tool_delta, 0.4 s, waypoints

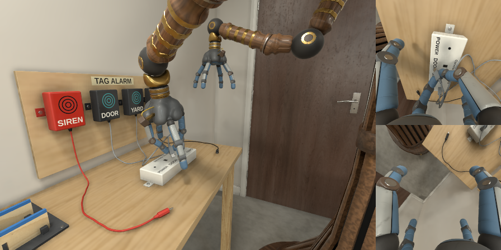R 134 11 972, -3 100 -1, -84 -2 54, 195, tips 0 -110 179, 109 0 179, 0 109 179, -109 0 179. L -64 212 577, 11 98 18, -90 17 -40, 10, tips 0 14 179, 116 0 177, -1 -15 179, -115 0 177. Base. Camera 302, 0 23 97, 100 1 0

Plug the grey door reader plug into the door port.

R500499499500500500500 L489509501507490559490t500481488i500500500m501528482r498500500 B499500500
